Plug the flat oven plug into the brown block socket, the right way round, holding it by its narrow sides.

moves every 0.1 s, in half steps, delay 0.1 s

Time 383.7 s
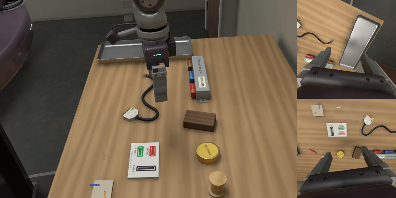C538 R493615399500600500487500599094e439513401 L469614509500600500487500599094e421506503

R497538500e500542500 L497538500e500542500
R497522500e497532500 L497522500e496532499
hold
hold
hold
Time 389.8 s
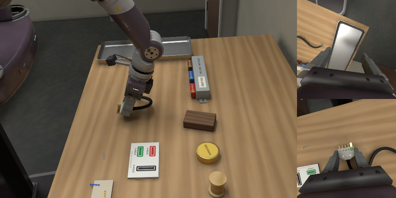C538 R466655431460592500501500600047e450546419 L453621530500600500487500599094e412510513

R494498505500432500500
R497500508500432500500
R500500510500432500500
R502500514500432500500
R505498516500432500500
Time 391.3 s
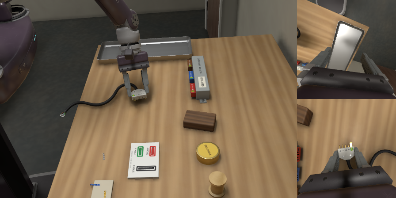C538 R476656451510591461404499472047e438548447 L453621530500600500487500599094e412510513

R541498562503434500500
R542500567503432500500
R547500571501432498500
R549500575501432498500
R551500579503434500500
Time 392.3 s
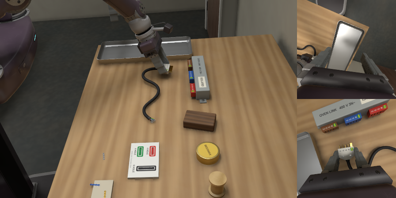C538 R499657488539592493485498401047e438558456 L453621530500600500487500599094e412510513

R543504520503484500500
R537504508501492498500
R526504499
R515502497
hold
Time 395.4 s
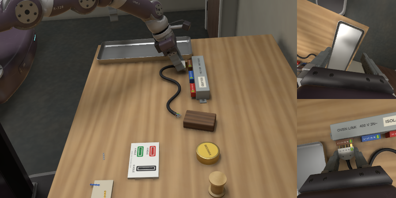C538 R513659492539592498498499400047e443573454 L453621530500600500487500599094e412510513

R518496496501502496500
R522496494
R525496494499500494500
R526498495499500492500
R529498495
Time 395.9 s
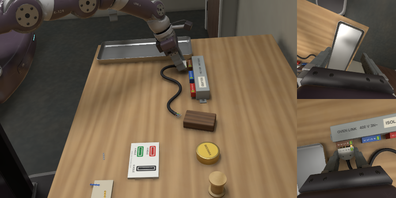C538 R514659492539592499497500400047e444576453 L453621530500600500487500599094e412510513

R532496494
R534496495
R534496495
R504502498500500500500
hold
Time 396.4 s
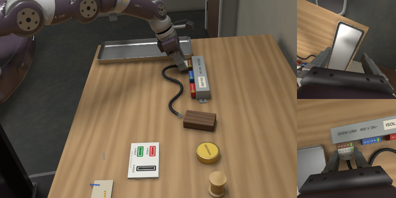C538 R515659492539592498496499400047e444580453 L453621530500600500487500599094e412510513

hold
hold
L498498499
hold
hold
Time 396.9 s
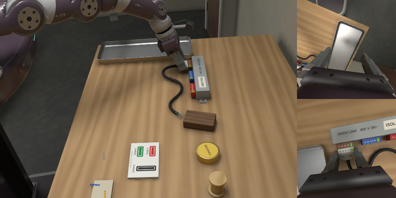C538 R516659492539592498496499400047e444578453 L453621530500600500487500599094e412510513

R500502497
R494500498502500501500
R490500497
R487500497500500503500
R486500499
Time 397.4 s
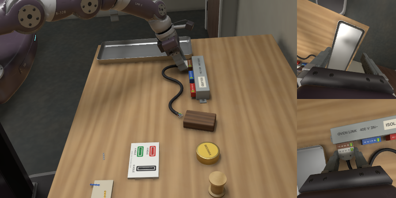C538 R516659492539592498496500400047e444576453 L454621530500600500487500599094e412510513

hold
hold
R497496498500500500500
hold
hold
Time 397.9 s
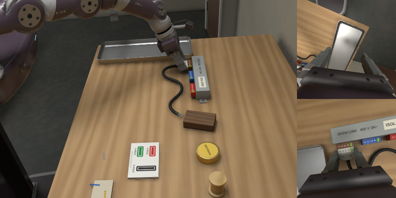C538 R516659492540592498496499400047e444576454 L453621530500600500487500599094e411510513

R494496498
R497498498
hold
hold
hold
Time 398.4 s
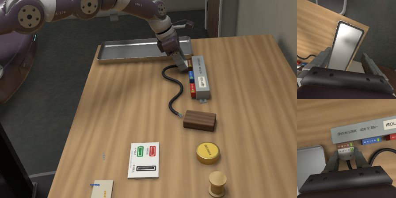C538 R516659492539592498496499400047e444576453 L453621530500600500487500599094e412510513

hold
R498498496500500500519
hold
hold
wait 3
R490486500502500504500
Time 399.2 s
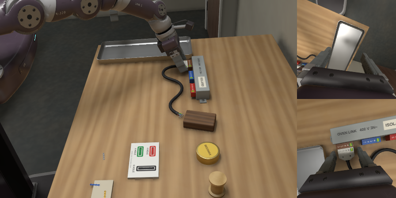C538 R516659492539592498496499400066e444576453 L454621530500600500487500599094e412510513

R486472499
R487450497500500503500
R485436496501500506500
R473426492502500511500
R461426488501500516500
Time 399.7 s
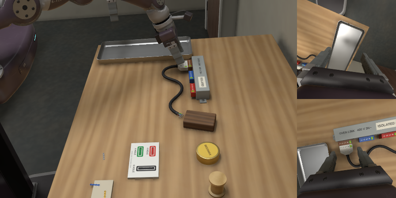C538 R513648492536593499496500400066e444566453 L453621530500600500487500599094e412510513

R460434487501500516500
R464448491501500516500
R476464492499500512500
R485476493500500507500
R491488496
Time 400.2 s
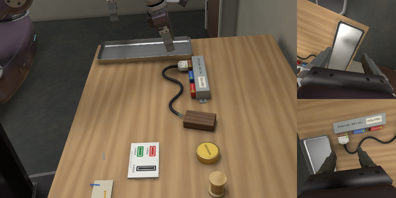C538 R505635490525597499497500400066e441550451 L453621530500600500487500599094e412510513

hold
hold
hold
hold
hold
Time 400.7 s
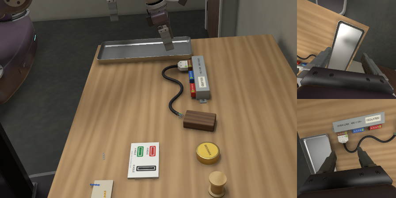C538 R504634490524597499497500400066e441549451 L453621530500600500487500599094e412510513

hold
hold
hold
hold
hold
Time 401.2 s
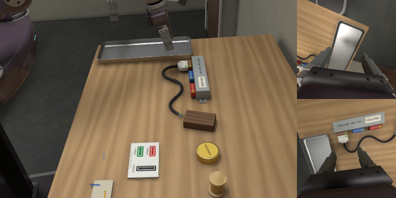C538 R504634490524597499497500400066e441549451 L453621530500600500487500599094e412510513

done
